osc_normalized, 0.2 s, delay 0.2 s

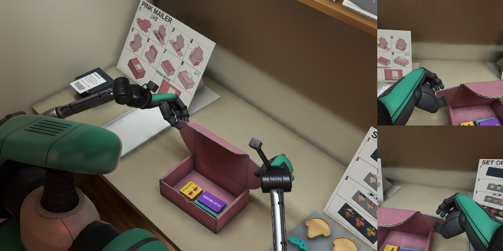R 602 -153 189, 10 61 -78, 99 -16 0, 19, tips 15 30 124, 21 64 125, 4 64 125, -13 64 122, -28 67 109. L 597 149 187, 11 -61 -78, -98 -18 0, 19, tips 15 -31 124, 21 -64 125, 4 -65 125, -12 -64 122, -27 -66 109. Base. Camera -252 -645 1250, 55 49 -68, 67 -74 0

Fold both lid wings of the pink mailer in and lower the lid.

[0.001, 0.002, -0.004, 0.000, 0.000, 0.000, 0.74, 0.000, 0.006, 0.000, 0.000, -0.008, 0.000, 0.000, -0.024, 0.002, 0.000, -0.024, 0.000, 0.000, -0.027, 0.000, 0.001, -0.002, -0.002, 0.000, 0.000, 0.000, 0.74, 0.000, 0.000, 0.000, 0.000, 0.006, 0.000, 0.000, 0.023, 0.000, 0.000, 0.028, 0.000, 0.000, 0.024, 0.000, 0.000, 0.000, 0.000]
